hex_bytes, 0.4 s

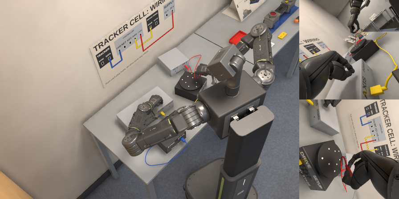R 162 1490 1302, 3 87 49, -94 -15 31, 2, tips 17 29 90, 18 48 91, 5 38 53, -9 36 47, -18 35 43. L -98 1560 1146, 26 88 39, -48 47 -74, 0, tips 8 -40 102, 18 -39 104, 5 -37 57, -9 -35 50, -18 -34 46. Base. Camera 1663, -9 79 60, 99 11 0

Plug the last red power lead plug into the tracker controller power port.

B519B87405F1852504FFF800800800800800800800800800800800800800800800800800800800800800FFF800800800800800800800800800800800800800800800800800800
